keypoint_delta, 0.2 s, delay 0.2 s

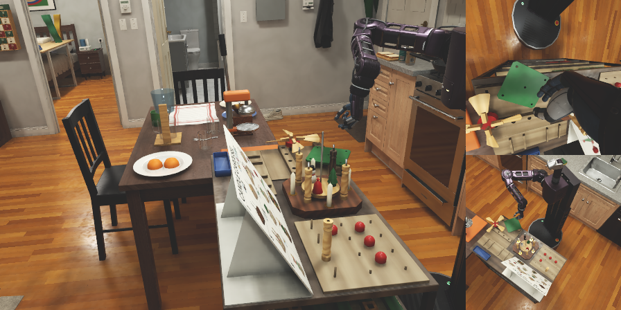R 357 446 1258, -67 62 40, 39 76 -53, 19, tips 12 23 104, 20 55 105, 5 55 105, -8 34 56, -19 34 49. Base. Camera 617, -2 40 91, 100 5 0

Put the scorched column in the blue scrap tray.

R434468446598533556581529532t500499500i500500499m500501500r500500499l500500500 B500500500
